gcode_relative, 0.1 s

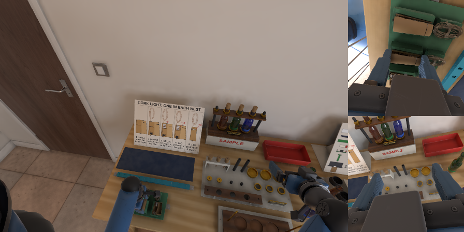R 453 -328 383, 82 0 -57, 0 -100 0, 94. L 332 209 50, 0 -7 -100, 100 0 0, 54. Base. Camera 109 14 946, 67 12 -73, 18 -98 0

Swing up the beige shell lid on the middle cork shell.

T2 G91 G1 X0.0 Y0.0 Z0.0 A0.0 B0.0 C0.0 S63.8
